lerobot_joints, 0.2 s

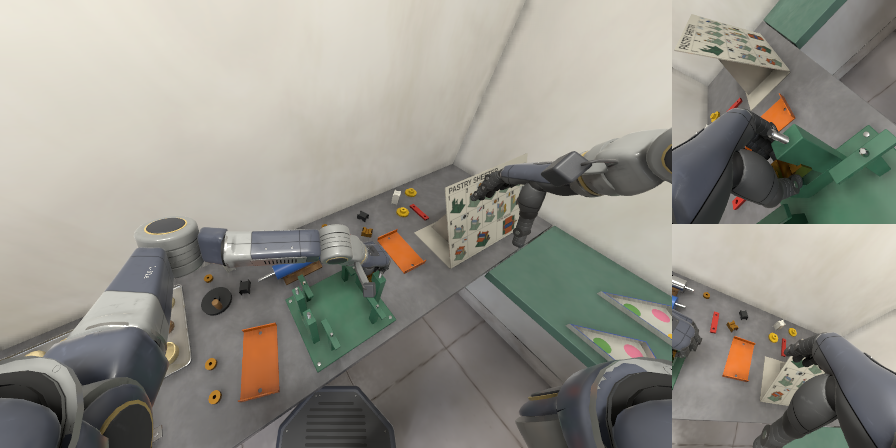R joints 80 88 -51 116 90 -93 24, 402 -300 1228, -1 0 -100, 98 17 -1, 96, tips 15 -12 123, 21 106 124, 4 106 125, -13 107 122, -28 104 102. L joints 14 71 -99 92 54 -48 23, 433 -102 953, 6 3 -100, -43 90 0, 22, tips 17 -27 125, 21 -65 125, 3 -64 125, -12 -77 122, -27 -79 109. Torso joints 670. Base. Head 0 48. Camera 112 -2 1529, 67 0 -75, 0 -100 0
{"right_j1.pos": 80.3, "right_j2.pos": 87.7, "right_j3.pos": -50.8, "right_j4.pos": 115.9, "right_j5.pos": 89.7, "right_j6.pos": -92.8, "right_j7.pos": 24.2, "right_grip.pos": 100, "right_thumb_x.pos": 15.0, "right_thumb_y.pos": -12.0, "right_thumb_z.pos": 123.1, "right_index_x.pos": 21.1, "right_index_y.pos": 105.6, "right_index_z.pos": 124.2, "right_middle_x.pos": 3.9, "right_middle_y.pos": 106.3, "right_middle_z.pos": 125.3, "right_ring_x.pos": -12.5, "right_ring_y.pos": 106.7, "right_ring_z.pos": 121.6, "right_little_x.pos": -28.1, "right_little_y.pos": 104.4, "right_little_z.pos": 102.2, "left_j1.pos": 14.2, "left_j2.pos": 71.4, "left_j3.pos": -99.2, "left_j4.pos": 91.9, "left_j5.pos": 53.6, "left_j6.pos": -48.0, "left_j7.pos": 22.5, "left_grip.pos": 23, "left_thumb_x.pos": 17.0, "left_thumb_y.pos": -27.0, "left_thumb_z.pos": 124.7, "left_index_x.pos": 20.6, "left_index_y.pos": -64.8, "left_index_z.pos": 125.2, "left_middle_x.pos": 3.1, "left_middle_y.pos": -63.6, "left_middle_z.pos": 125.4, "left_ring_x.pos": -12.4, "left_ring_y.pos": -77.2, "left_ring_z.pos": 121.7, "left_little_x.pos": -27.2, "left_little_y.pos": -79.1, "left_little_z.pos": 109.5, "t1.pos": 669.8, "forward.pos": 0.0, "left.pos": 0.0, "turn_left.pos": 0.0, "pan.pos": 0.1, "tilt.pos": 48.1}

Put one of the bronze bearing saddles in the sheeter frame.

{"right_j1.pos": 80.4, "right_j2.pos": 87.7, "right_j3.pos": -50.7, "right_j4.pos": 115.9, "right_j5.pos": 89.7, "right_j6.pos": -92.8, "right_j7.pos": 24.3, "right_grip.pos": 100, "right_thumb_x.pos": 14.9, "right_thumb_y.pos": -12.0, "right_thumb_z.pos": 123.1, "right_index_x.pos": 21.1, "right_index_y.pos": 105.6, "right_index_z.pos": 124.3, "right_middle_x.pos": 3.9, "right_middle_y.pos": 106.3, "right_middle_z.pos": 125.3, "right_ring_x.pos": -12.6, "right_ring_y.pos": 106.7, "right_ring_z.pos": 121.6, "right_little_x.pos": -28.2, "right_little_y.pos": 104.3, "right_little_z.pos": 102.2, "left_j1.pos": 14.1, "left_j2.pos": 69.5, "left_j3.pos": -100.2, "left_j4.pos": 90.7, "left_j5.pos": 51.6, "left_j6.pos": -46.7, "left_j7.pos": 22.5, "left_grip.pos": 8, "left_thumb_x.pos": 17.5, "left_thumb_y.pos": -49.4, "left_thumb_z.pos": 117.4, "left_index_x.pos": 20.3, "left_index_y.pos": -52.8, "left_index_z.pos": 121.3, "left_middle_x.pos": 3.9, "left_middle_y.pos": -54.7, "left_middle_z.pos": 122.3, "left_ring_x.pos": -12.4, "left_ring_y.pos": -77.7, "left_ring_z.pos": 121.6, "left_little_x.pos": -27.2, "left_little_y.pos": -79.0, "left_little_z.pos": 109.5, "t1.pos": 669.9, "forward.pos": 0.0, "left.pos": 0.0, "turn_left.pos": 0.0, "pan.pos": 0.1, "tilt.pos": 48.1}
